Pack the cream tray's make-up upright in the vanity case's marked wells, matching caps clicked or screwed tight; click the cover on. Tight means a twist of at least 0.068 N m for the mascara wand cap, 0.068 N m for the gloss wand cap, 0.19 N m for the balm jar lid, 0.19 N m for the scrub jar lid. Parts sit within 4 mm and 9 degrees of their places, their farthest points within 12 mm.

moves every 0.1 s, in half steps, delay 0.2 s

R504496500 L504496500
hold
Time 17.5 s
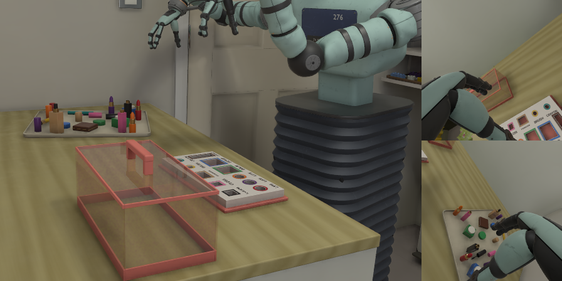C516 R472536655500600500425500433081t513490603i518589604m503590605e520511735 L511516536500600500575500567081t513510603i518411604m503411605e567532565

hold
R502496499
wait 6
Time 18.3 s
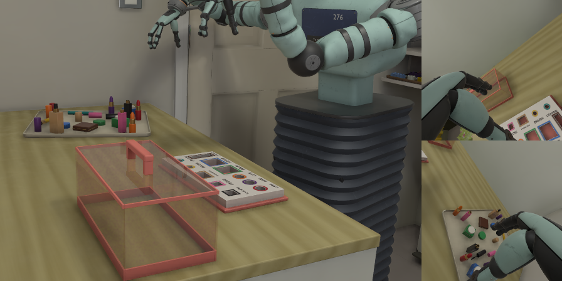C516 R471536655500600500425500433081t513490603i518589604m503590605e520511735 L511516536500600500575500567081t513510603i518411604m503411605e567532565

hold
L502498499
R504498500 L502500499
R504500499e501492502 Le510498492
R502498499e503482501 Le517494489
Re503476503 Le519490488
R505496502e503480503 L506498500e517492489
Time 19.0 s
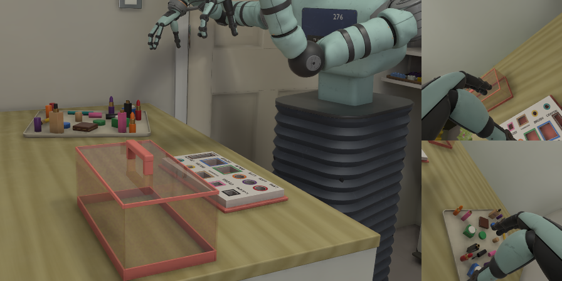C516 R471536655500600500425500433081t513490603i518589604m503590605e520509735 L510516536500600500575500567081t513510603i518411604m503411605e569531564

R504494500e501486502 L504496500e512494491
R502496499
hold
hold
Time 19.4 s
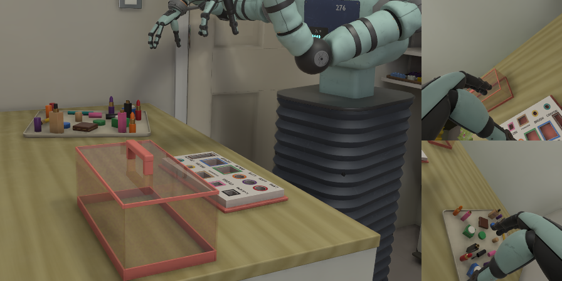C516 R472535655500600500425500433081t513490603i518589604m503590605e521506736 L511516536500600500575500567081t513510603i518411604m503411605e571530563

hold
L504496500
R503496503500502500500
R486494514498514501500e499514498
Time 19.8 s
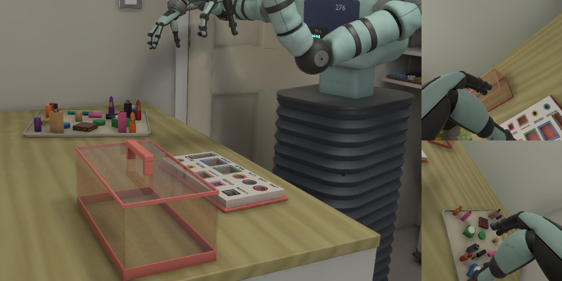C516 R471536655500600500425500433081t513490603i518589604m503590605e521506736 L510516536500600500575500567081t513510603i518411604m503411605e571530563

R460492539496536500500e501538497
R433494569491562495500e498562490
R417502595487584490500e491584476
R417520606485598484500e485600461
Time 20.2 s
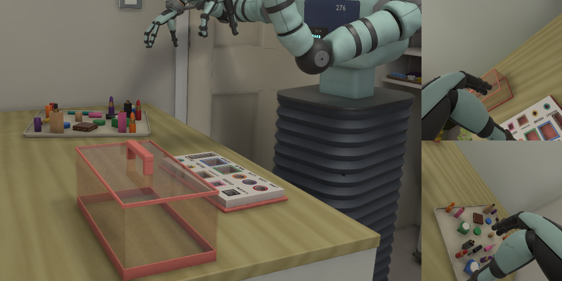C516 R465535661501600497414500449081t513490603i518589604m503590605e521514735 L511516536500600500575500567081t513510603i518411604m503411605e571530563

R427542599484602481500e477606442
R444558578487596477500e472598427
R462564551491582478500e469582422
R478556526497562482500e474560428
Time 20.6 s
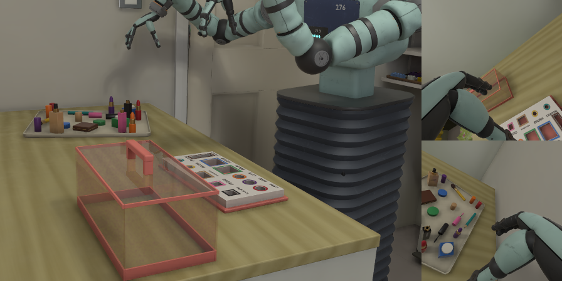C516 R447542682508598481402512518081t513490603i518589604m503590605e517536723 L510516536500600500575500567081t513510603i518411604m503411605e571530563

R489536511502540489500e481538447
R499514503502520495500e491518471
R503502501
hold
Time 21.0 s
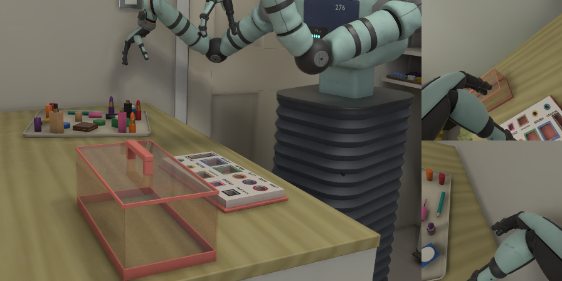C516 R442553687512596474419524554081t513490603i518589604m503590605e514544713 L510516536500600500575500567081t513510603i518411604m503411605e571530563

hold
hold
hold
R504494499
R506492500
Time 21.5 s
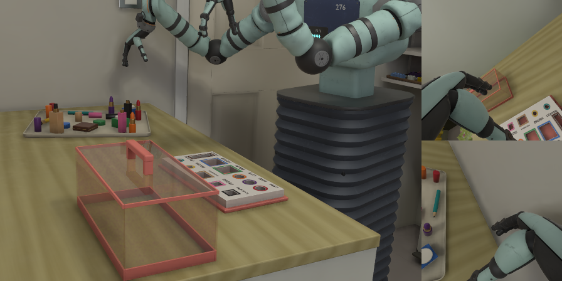C516 R442553687511596475420524555081t513490603i518589604m503590605e514545712 L510516536500600500575500567081t513510603i518411604m503411605e571530563

R506492500
hold
hold
hold
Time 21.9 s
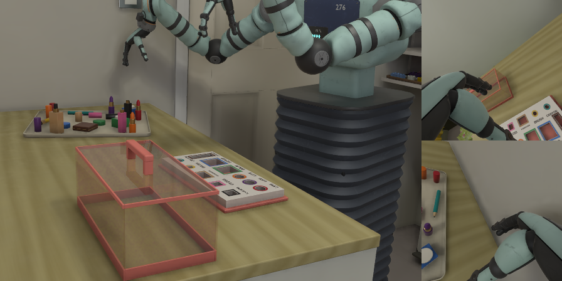C516 R442553687511596475420524555081t513490603i518589604m503590605e514544713 L511516536500600500575500567081t513510603i518411604m503411605e571530563

L501502497503498501500
L495518487513490499500
L486542469529478497500e508496465
L481568452546462497500e515494440
L486590432562444493500e523490427
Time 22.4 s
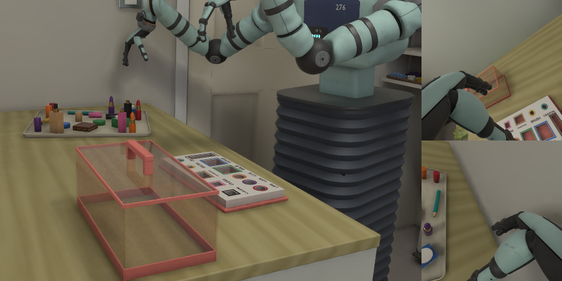C516 R442553687511596475420524555081t513490603i518589604m503590605e514544713 L508521533501599511569491572081t513510603i518411604m503411605e572530560

L498602419574428491500e529486420
L517604412577414489500e537486419
L534594411578404486500e542484421
L545578418573404484500e541482430
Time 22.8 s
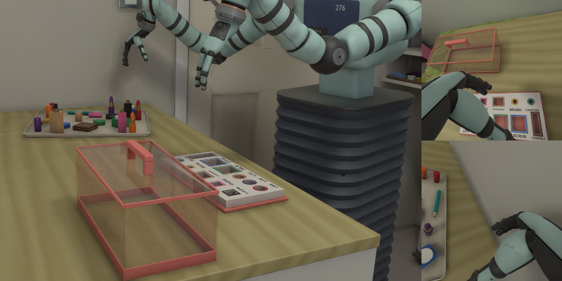C516 R442553687511596475420524555081t513490603i518589604m503590605e514544713 L507543518488581558524446581081t513510603i518411604m503411605e578527543

L548558430563416484500e538482442
L540538448546436486500e529484459
L527520470527460492500
L513506489509484496500
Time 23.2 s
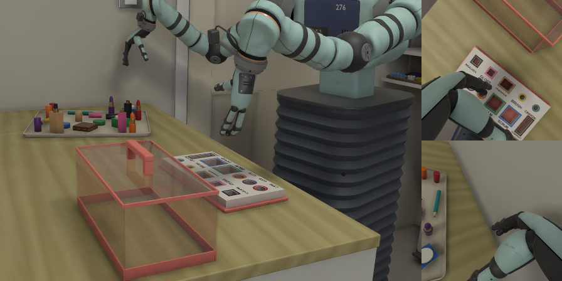C516 R443552687511596475420524555081t513490603i518589604m503590605e514544713 L514556503453551572474414544081t513510603i518411604m503411605e586524531

L506498498502496499500
L505496502500500500500
L505496502
hold
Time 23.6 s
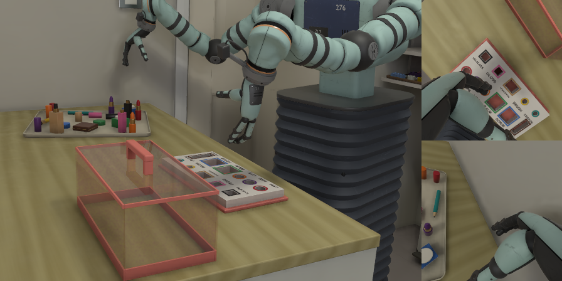C516 R442553687511596475420524555081t513490603i518589604m503590605e514544713 L516557501448548571470413538081t513510603i518411604m503410605e587524529

hold
hold
L507494502
L510494503
hold
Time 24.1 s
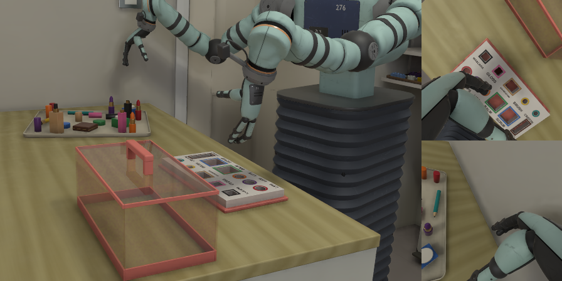C516 R442553687511596475420524555081t513490603i518589604m503590605e514544713 L516557501449549571470413538081t513510603i518411604m503410605e587524529

hold
L503496501
B501501501
B505508506
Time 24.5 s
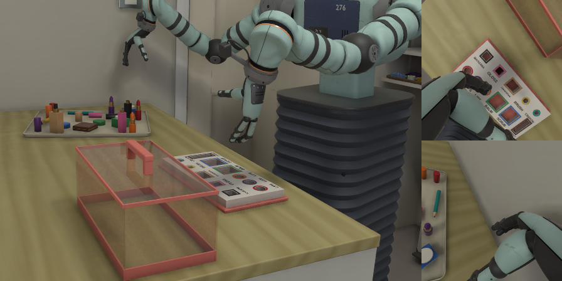C516 R442553687511596475420524555081t513490603i518589604m503590605e514544713 L516557501449549571470413538081t513510603i518411604m503410605e587524530

B513520514
B520533522
B525541528
B526543529
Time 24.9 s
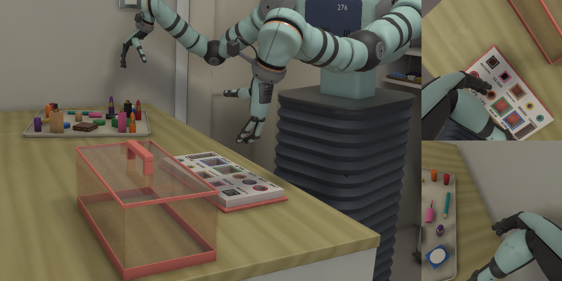C516 R442553672513596474418525552081t513490603i518589604m503590605e512544699 L523556490446549568468413538081t513510603i518411604m503410605e593524519

B523537525
B516527518
B508513509
hold
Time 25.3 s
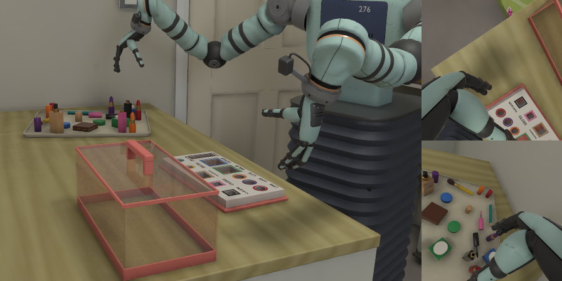C516 R444552637514596477414523546081t513490603i518589604m503590605e512544673 L539558461441548565466412534081t513510603i518411604m503410605e606524500

hold
hold
hold
hold
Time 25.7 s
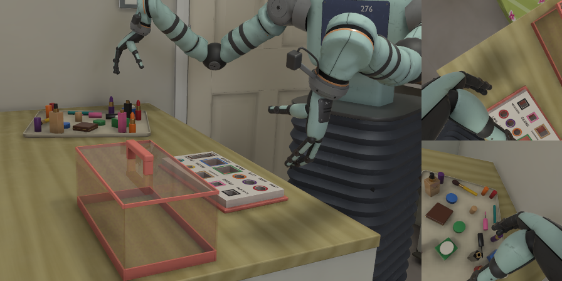C516 R443553639514596476414524545081t513490603i518589604m503590605e511544672 L538556464441549564466413535081t513510603i518411604m503410605e606524499

hold
hold
hold
hold
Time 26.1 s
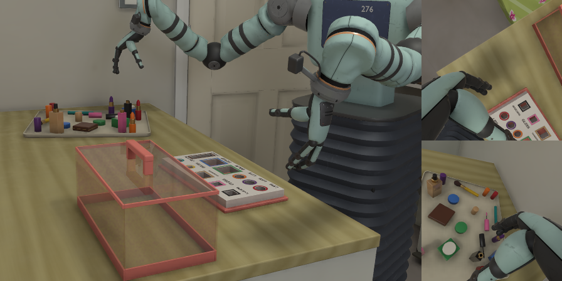C516 R444552637514596476414524545081t513490603i518589604m503590605e511544672 L539557462440548564466413534081t513510603i518411604m503410605e606524499

L504494505
L506494504
L506496504499500503500
hold
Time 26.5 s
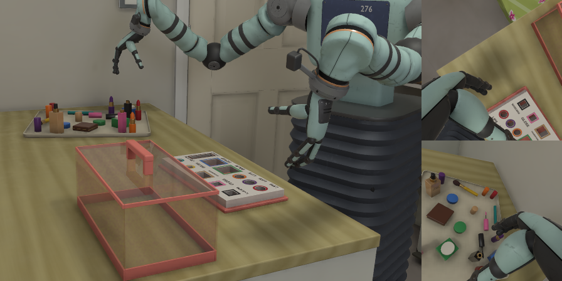C516 R444553638514596476414524545081t513490603i518589604m503590605e511544672 L539556463440549564466413534081t513510603i518411604m503410605e606525499

hold
hold
hold
Ri501500500 L504496500
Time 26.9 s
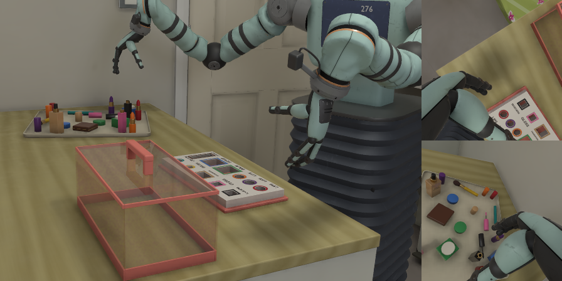C516 R444553638514596476414524545081t513490603i518589604m503590605e511544672 L539556463440549564466413535081t513510603i518411604m503410605e607526500

Rm501500500
Ri502500500m502500500
hold
hold
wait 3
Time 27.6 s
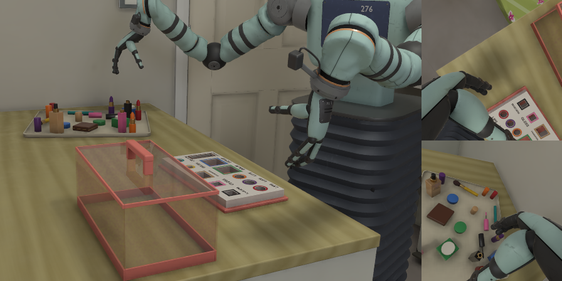C516 R444553638514596476414524545081t513490603i520589604m505590605e511544672 L539556463440549564466413535081t513510603i518411604m503410605e607526500

R501510491505502502500t500505501i500492501m500494500
R497528482511506506500t500511501m500489500
R493544471516510509500t500508501m500489500
R491556465521512511500t500505500i500495500m500495500
R490560463524514512500t500501500i500499500
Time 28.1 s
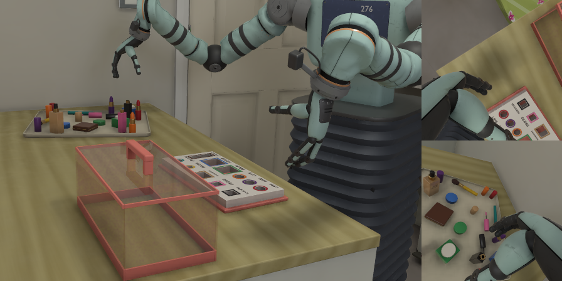C516 R442559634510598483416517551070t513498605i520581605m505580605e512547669 L539556463440549564466413535081t513510603i518411604m503410605e607526500

R490558463521512511500t500506500i500497500m500498500
R494548472516508509500t500501500i500499500m500499500
R499536486509506505500t500505500i500497500m500497500
R502516495503502503500t500499500i500499500m500499500
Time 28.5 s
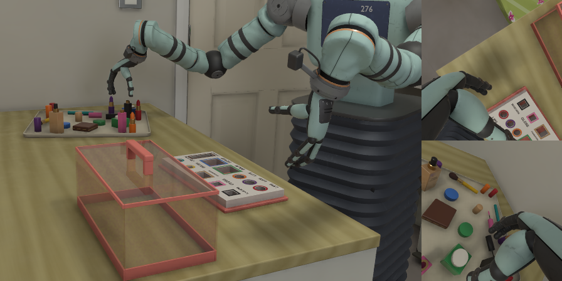C516 R439572627501600499420502560063t513502605i520578605m505578605e511551662 L539556463440549564466413535081t513510603i518411604m503410605e607526500

R502502499
hold
hold
R504516500t500502500i500497500m500497500
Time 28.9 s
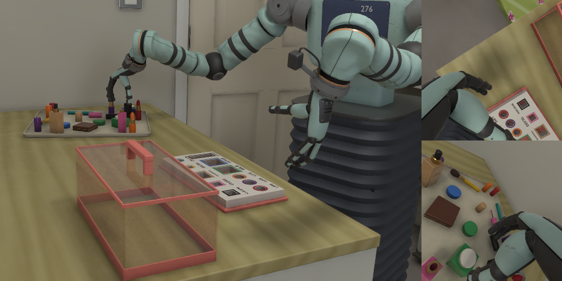C516 R439575627500600500420500560063t513502605i520577605m505577605e511551662 L539556463440549564466413535081t513510603i518411604m503410605e607526500

R504540500498502501500t500504500i500495500m500495500
R504550499t500504500m500495500
R504552499t500504500i500495500m500495500
R504538500t500504500m500497500
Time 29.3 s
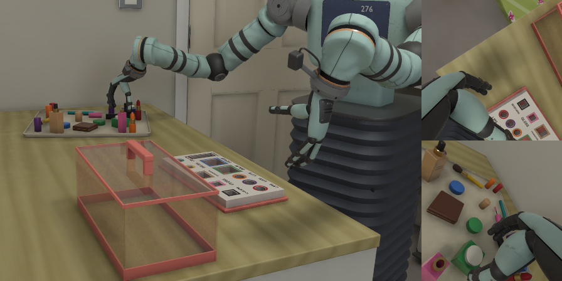C516 R439583627500600500421500561056t513504605i520573605m505572605e513553662 L539556463440549564466413535081t513510603i518411604m503410605e607526500

R503522501t500501500i500499500m500499500
R502508499t500506500i500497500m500497500
Rt499500500i501500500m500499500
Rt500504500i500497500m500498500
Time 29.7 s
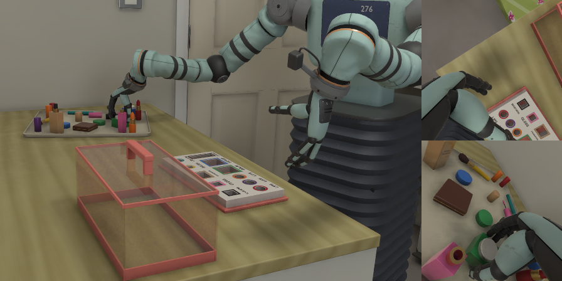C516 R439590626500600500421500561049t513508605i520570605m505570605e514554663 L539556463440548564466413535081t513510603i518411604m503410605e607526500

R503496501t500499500i500501500m500501500
Rt500502500i500497500m500497500
R503496501501502502500t500504500i500495500m500495500
R503496501501504502500
R504496499500502500500t500504500i500495500m500495500
R504496499500498500500t500505500i500495500m500495500
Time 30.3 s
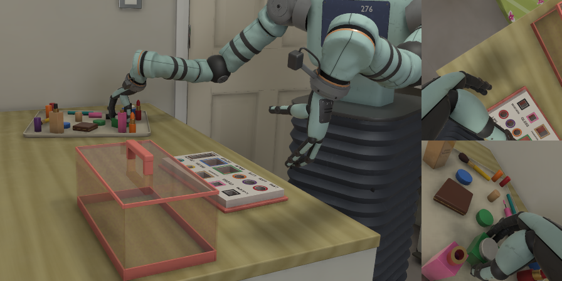C516 R439590627499600500421500562041t513512605i520565605m505565605e514554662 L539556463440549564466413535081t513510603i518411604m503410605e607526500

R503496501500496500500t500499500i500497500m500499500
Rt500504499m500499499
Rt501509498i500497499m500497498
Rt501510499m500497499
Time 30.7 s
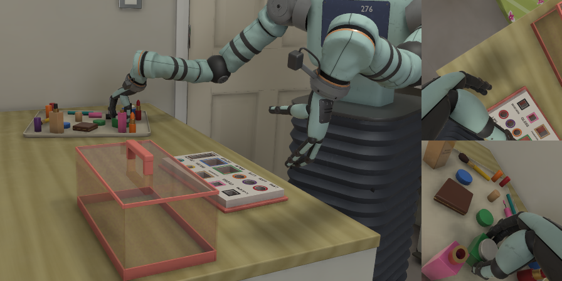C516 R439590627500600500421500561038t513512605i520562606m505563606e514554663 L539556463440548564466413535081t513510603i518411604m503410605e607526500

R502492499t501510499i499496499m500496499
R504470499t500509499e491492499
R506444498m500495499
R511424489500498500500
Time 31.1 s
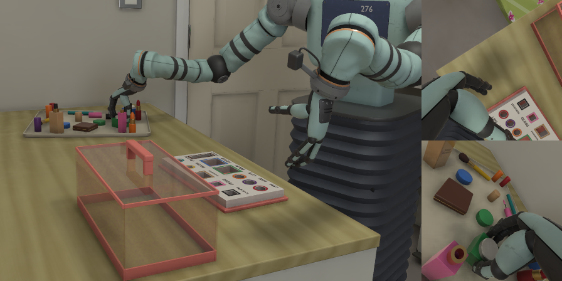C516 R439589627500600500421500561036t513514604i520562605m505563605e514553663 L539556463440549564466413535081t513510603i518411604m503410605e607526500

R520412475500492500500
R536426454500486500500
R549450434500480500500e500516461
R559478419500474500500e504520462
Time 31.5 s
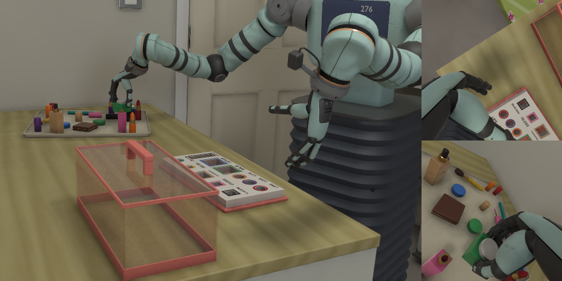C516 R442573623499600499418500557036t513514604i520562605m505563605e512554659 L539556463440549564466413535081t513510603i518411604m503410605e607526500

R563498415502474499500e511524461
R563504413500474500500e512522459
R563506413499472498500e510520460
R563508415499474498500e510518460
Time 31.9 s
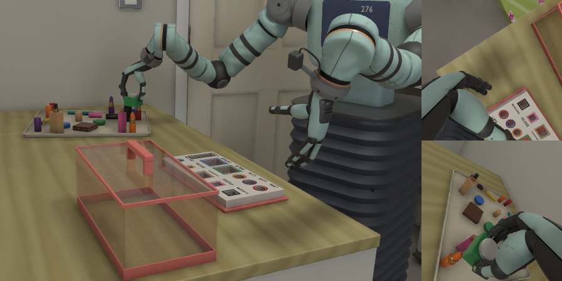C516 R455570605499600500409499541036t513514604i520562605m505563605e515559651 L539556463440548564466413535081t513510603i518411604m503410605e607526500

R562508416499474498500e509516458
R562506416499474498500e507512457
R562506416500474500500e505508457
R562506416500472500500e505506457
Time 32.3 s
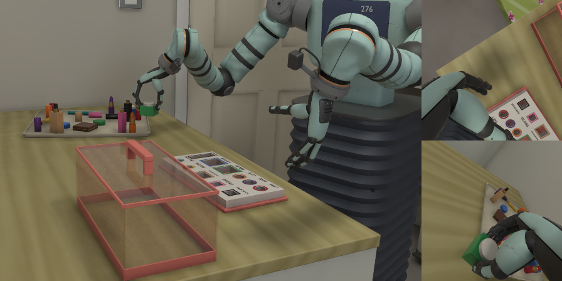C516 R468572586500600500402500522036t513514604i520562605m505563605e517563642 L539556463440549564466413535081t513510603i518411604m503410605e607526500

R562508418499472498500e502502456
R562508416497474499500e500500455
R562506416497474499500e499496453
R562506418500474500500e498492451
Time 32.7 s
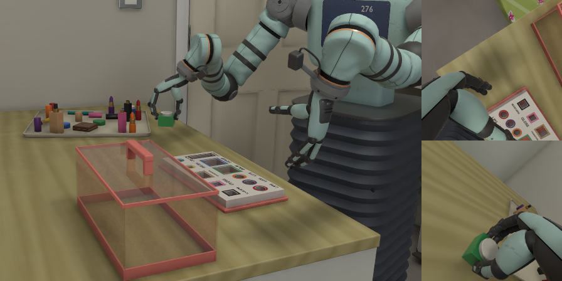C516 R482574568500600501400500501036t513514604i520562605m505563605e519564632 L539556463440548564466413535081t513510603i518411604m503410605e607526500

R562506418500474500500e496490450
R560506417499474498500e495488448
R560508417499474498500e496484446
R560506417497474499500e496480446
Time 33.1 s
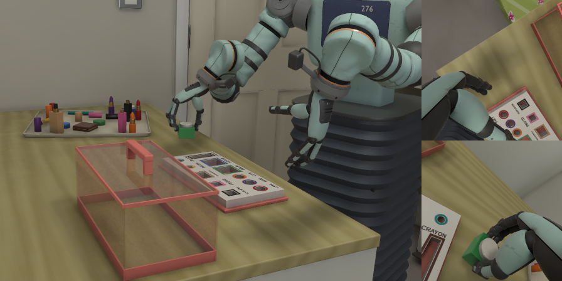C516 R496577549499600501402499482036t513514604i520562605m505563605e519562620 L539556463440548564466413535081t513510603i518411604m503410605e607526500

R560506418497474499500e498478445
R559506419499474498500e501476442
R556508422499474498500e502476444
R545512439498480501500e503480458
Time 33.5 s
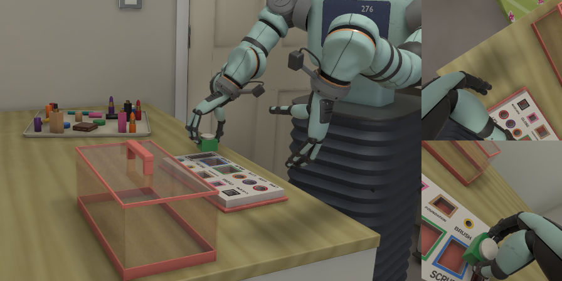C516 R509579530500600501407500462036t513514604i520562605m505563605e519558608 L539556463440548564466413535081t513510603i518411604m503410605e607526500

R528514461498488501500e501486474
R515508483497494499500
hold
hold
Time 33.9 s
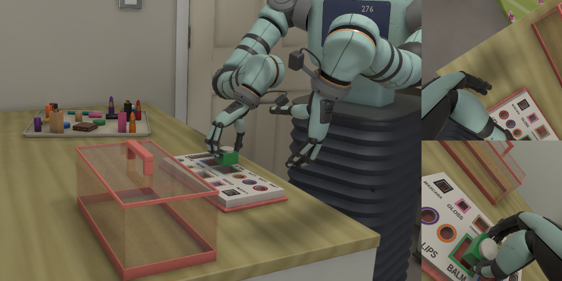C516 R518582518499600501413500451036t513514604i520562605m505563605e520555601 L539556463440548564467412535081t513510603i518411604m503410605e607526500

R499496503
hold
hold
R499498503
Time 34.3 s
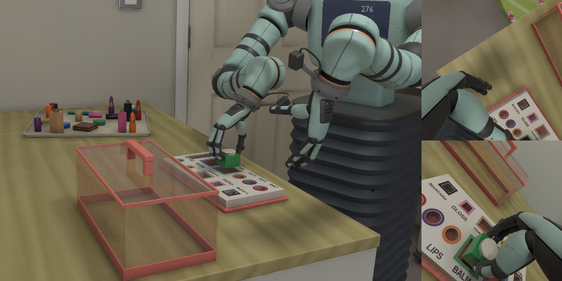C516 R518582518500600500413500450036t513514604i520562605m505563605e520555601 L539556463440548564467412535081t513510603i518411604m503410605e607526500

hold
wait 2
R500502500502498499500
R502506499501498497500
R502508499
